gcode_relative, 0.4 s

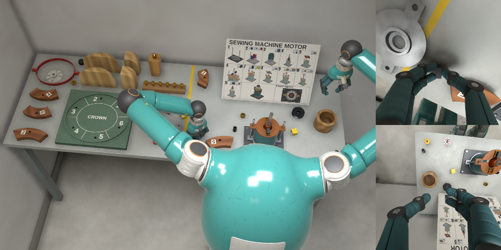R 457 -281 307, 0 1 -100, -14 99 1, 29, tips 0 -24 146, 12 23 146, -12 23 147. L 340 251 27, 0 0 -100, 53 -85 0, 8, tips 0 14 145, 12 -11 146, -12 -11 146. Base. Camera -605 172 1668, 52 7 -85, 11 -99 -1

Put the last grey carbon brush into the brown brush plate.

T1 G91 G1 X0.0 Y0.0 Z0.0 A0.0 B0.0 C0.0 S29.7
T2 G91 G1 X26.3 Y-22.4 Z36.0 A-0.1 B-0.1 C-2.8 S0.0
